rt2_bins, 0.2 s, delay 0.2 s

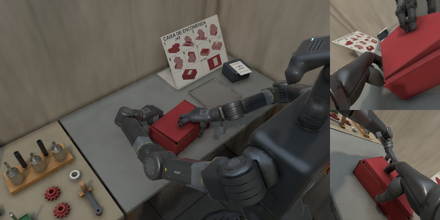R 403 13 927, 26 18 -95, 79 53 32, 84, tips 15 -2 125, 23 96 125, 6 97 125, -9 40 66, -22 39 59. L 569 68 868, -1 -38 -93, -10 92 -37, 19, tips 15 -30 124, 24 -64 126, 6 -63 126, -10 -41 66, -21 -39 60. Base. Camera -142 593 1838, 55 -44 -71, -63 -78 0

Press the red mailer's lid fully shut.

0 126 128 124 128 128 128 34 128 128 128 128 128 128 128 127 128 128 128 128 128 128 128 128 128 128 128 128 128 205 128 128 128 128 128 128 128 128 128 128 128 128 128 128 128 128 128 128
